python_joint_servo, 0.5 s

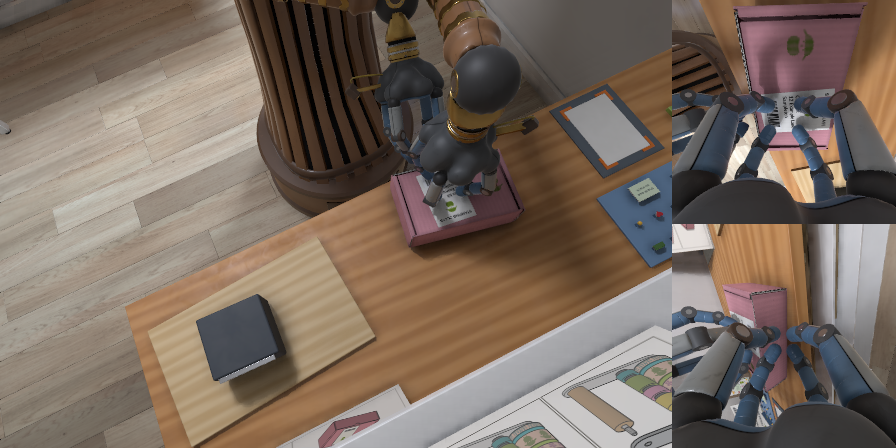R joints -38 -12 -13 97 -51 -68 -59, 501 9 847, 75 -17 -64, -29 79 -54, 20, tips 0 -21 180, 19 0 179, 0 19 179, -19 0 179. L joints -38 15 17 88 -4 -102 -127, 597 10 887, 1 0 -100, 85 53 0, 46, tips 0 33 178, 32 0 178, 0 -32 178, -32 0 178. Torso joints 569. Base. Camera 837 -270 1601, -33 8 -94, 42 91 -7
right.servo_j([-0.671, -0.202, -0.228, 1.699, -0.885, -1.184, -1.033])
right.gripper.move(0.020)
right.move_thumb(0.000, -0.021, 0.180)
right.move_index(0.019, 0.000, 0.179)
right.move_middle(0.000, 0.019, 0.179)
right.move_ring(-0.019, 0.000, 0.179)
left.servo_j([-0.656, 0.256, 0.291, 1.542, -0.076, -1.777, -2.220])
left.gripper.move(0.046)
left.move_thumb(0.000, 0.033, 0.178)
left.move_index(0.032, 0.000, 0.178)
left.move_middle(0.000, -0.032, 0.178)
left.move_ring(-0.032, 0.000, 0.178)
torso.move(0.569)
base.move(0.000, 0.000, 0.000)

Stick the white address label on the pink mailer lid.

right.servo_j([-0.628, -0.352, -0.142, 1.996, -0.677, -1.243, -1.295])
right.gripper.move(0.019)
right.move_thumb(0.000, -0.019, 0.179)
right.move_middle(0.000, 0.020, 0.178)
left.servo_j([-0.699, 0.235, 0.335, 1.548, -0.079, -1.765, -2.222])
left.gripper.move(0.050)
left.move_thumb(0.000, 0.035, 0.179)
left.move_index(0.035, 0.000, 0.179)
left.move_middle(0.000, -0.035, 0.179)
left.move_ring(-0.035, 0.000, 0.179)
